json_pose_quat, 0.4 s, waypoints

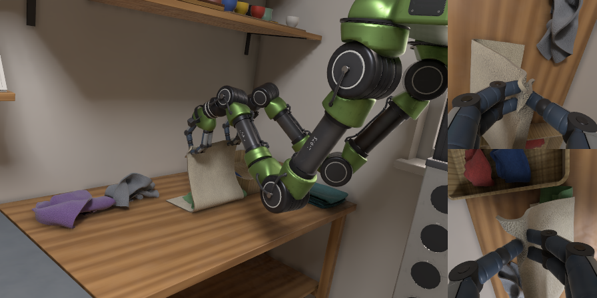R 652 -45 214, 28 0 -96, -96 5 -28, 1, tips 0 -8 142, 12 11 145, -12 11 145. L 646 145 201, 29 0 -96, 95 10 29, 1, tips 0 9 143, 12 -8 144, -12 -10 144. Base. Camera -286 1085 533, 63 -74 -23, -73 -67 13
{"right": {"position": [0.652, -0.045, 0.214], "rotation": [0.103, -0.681, 0.718, -0.099], "gripper": 0.001, "thumb": [0.000, -0.008, 0.142], "index": [0.012, 0.011, 0.145], "middle": [-0.012, 0.011, 0.145]}, "left": {"position": [0.646, 0.145, 0.201], "rotation": [0.108, 0.663, 0.735, 0.097], "gripper": 0.001, "thumb": [0.000, 0.009, 0.143], "index": [0.012, -0.008, 0.144], "middle": [-0.012, -0.010, 0.144]}, "base": [0.000, 0.000, 0.000]}

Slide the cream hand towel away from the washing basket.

{"right": {"position": [0.687, -0.045, 0.224], "rotation": [0.115, -0.679, 0.716, -0.111], "gripper": 0.000, "thumb": [0.000, 0.005, 0.136], "index": [0.012, -0.001, 0.140], "middle": [-0.012, 0.000, 0.140]}, "left": {"position": [0.680, 0.145, 0.211], "rotation": [0.122, 0.661, 0.732, 0.110], "gripper": 0.000, "thumb": [0.000, -0.004, 0.136], "index": [0.012, 0.002, 0.139], "middle": [-0.012, 0.001, 0.140]}}
